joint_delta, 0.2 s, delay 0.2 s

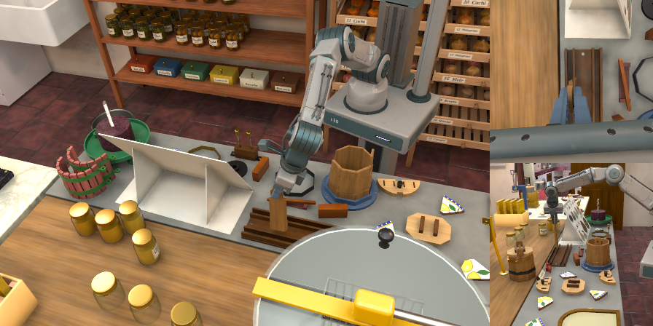R joints -1 48 22 61 -38 74 95, 724 62 214, 14 -33 -94, -93 -38 0, 6. Torso joints 571. Base. Camera 1407 584 1127, -54 -50 -68, -62 78 -8

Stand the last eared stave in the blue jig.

R617323581835474288332494 B500500500
